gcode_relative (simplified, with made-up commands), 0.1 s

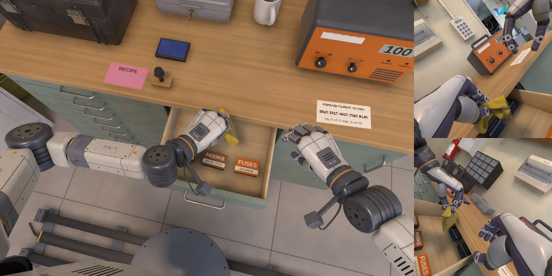R 469 -255 246, 37 32 -87, 66 57 49, 30, tips 15 24 125, 21 69 125, 4 69 126, -13 70 121, -28 72 109. L 495 -83 209, 47 -27 -84, -72 43 -54, 0, tips 16 -37 125, 23 -51 126, 4 -50 125, -13 -47 122, -28 -49 109. Base. Camera 225 -125 890, 32 11 -94, 23 -97 -4

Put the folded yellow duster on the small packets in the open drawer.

T1 G91 G1 X-12.5 Y-7.1 Z-1.5 A1.1 B-1.4 C-1.5 S30.6
T2 G91 G1 X-4.0 Y-5.0 Z-2.2 A1.0 B1.7 C-3.7 S0.0
